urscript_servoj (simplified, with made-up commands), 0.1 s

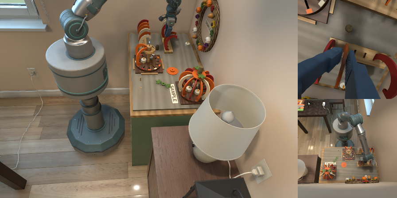R joints -24 48 82 1 52 23, 605 266 958, -5 0 -100, -1 100 0, 13. Torso joints 256. Base. Camera 321 -988 1755, 10 63 -77, 99 -8 6
servoj([-0.4258, 0.8443, 1.4338, 0.0233, 0.9025, 0.3962])
rq_move(218)
set_torso([0.256])
set_base([0.000, 0.000, 0.0000])

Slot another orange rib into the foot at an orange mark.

servoj([-0.4212, 0.8439, 1.4366, 0.0318, 0.8968, 0.3858])
rq_move(255)
